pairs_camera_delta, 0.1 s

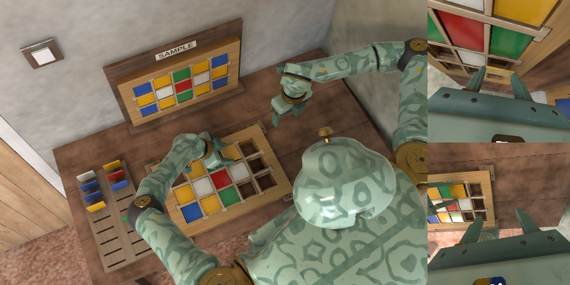R 219 -81 1310, 1 42 91, 84 -50 22, 72. L 41 35 1444, 57 11 82, -40 -83 39, 55. Base. Camera 1384, -2 -42 -91

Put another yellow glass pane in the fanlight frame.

R: position x=+0 y=+0 z=+0 | L: position x=+0 y=+2 z=+4 rotation rx=+0.7 ry=+0.8 rz=-0.4 grip=-10 | base forward=+0 left=+0 turn_left=+0.0
